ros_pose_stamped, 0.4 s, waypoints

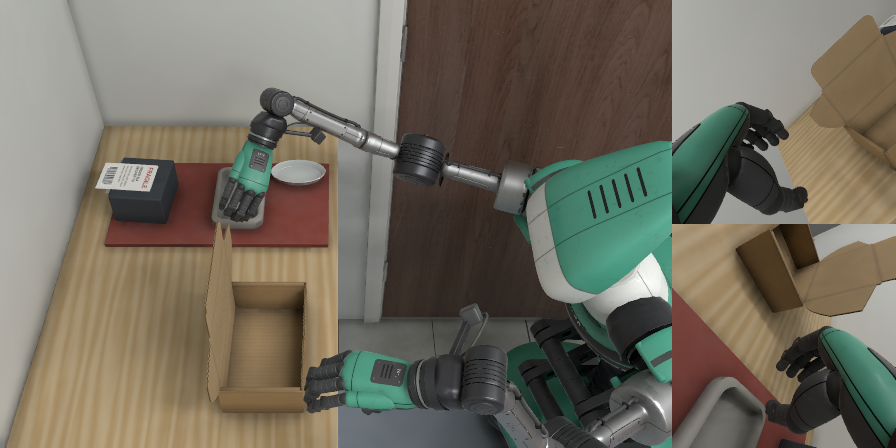R 788 -364 912, 45 -12 -89, 27 96 1, 36, tips 15 22 124, 21 72 125, 4 73 125, -12 73 122, -27 75 109. L 742 199 1103, 33 -19 -92, -79 48 -38, 60, tips 15 -9 124, 21 -84 126, 4 -85 125, -12 -85 122, -28 -86 109. Base. Camera 896 686 2024, -19 -64 -75, -96 28 0
right_pose: {position: {x: 0.7880, y: -0.3642, z: 0.9118}, orientation: {x: 0.131, y: 0.962, z: -0.030, w: 0.236}}
right_gripper: {position: 0.0358}
right_thumb: {thumb_x: 0.0145, thumb_y: 0.0216, thumb_z: 0.1239}
right_index: {index_x: 0.0210, index_y: 0.0723, index_z: 0.1254}
right_middle: {middle_x: 0.0040, middle_y: 0.0725, middle_z: 0.1254}
right_ring: {ring_x: -0.0125, ring_y: 0.0730, ring_z: 0.1218}
right_little: {little_x: -0.0273, little_y: 0.0749, little_z: 0.1093}
left_pose: {position: {x: 0.7420, y: 0.1991, z: 1.1030}, orientation: {x: -0.482, y: 0.854, z: -0.167, w: 0.101}}
left_gripper: {position: 0.0602}
left_thumb: {thumb_x: 0.0151, thumb_y: -0.0093, thumb_z: 0.1244}
left_index: {index_x: 0.0209, index_y: -0.0843, index_z: 0.1255}
left_middle: {middle_x: 0.0041, middle_y: -0.0845, middle_z: 0.1254}
left_ring: {ring_x: -0.0124, ring_y: -0.0851, ring_z: 0.1216}
left_little: {little_x: -0.0275, little_y: -0.0864, little_z: 0.1094}
base: {forward: 0.0000, left: 0.0000, turn_left: 0.000}

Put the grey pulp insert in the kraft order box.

right_pose: {position: {x: 0.7990, y: -0.3741, z: 0.8971}, orientation: {x: 0.130, y: 0.964, z: -0.035, w: 0.231}}
right_gripper: {position: 0.0361}
right_thumb: {thumb_x: 0.0146, thumb_y: 0.0213, thumb_z: 0.1239}
right_index: {index_x: 0.0209, index_y: 0.0715, index_z: 0.1254}
right_middle: {middle_x: 0.0041, middle_y: 0.0726, middle_z: 0.1253}
right_ring: {ring_x: -0.0125, ring_y: 0.0723, ring_z: 0.1217}
right_little: {little_x: -0.0272, little_y: 0.0751, little_z: 0.1093}
left_pose: {position: {x: 0.7419, y: 0.1993, z: 1.1028}, orientation: {x: -0.482, y: 0.855, z: -0.164, w: 0.097}}
left_gripper: {position: 0.0600}
left_thumb: {thumb_x: 0.0153, thumb_y: -0.0093, thumb_z: 0.1243}
left_index: {index_x: 0.0209, index_y: -0.0836, index_z: 0.1256}
left_middle: {middle_x: 0.0041, middle_y: -0.0844, middle_z: 0.1253}
left_ring: {ring_x: -0.0124, ring_y: -0.0849, ring_z: 0.1216}
base: {forward: -0.0007, left: 0.0000, turn_left: 0.000}
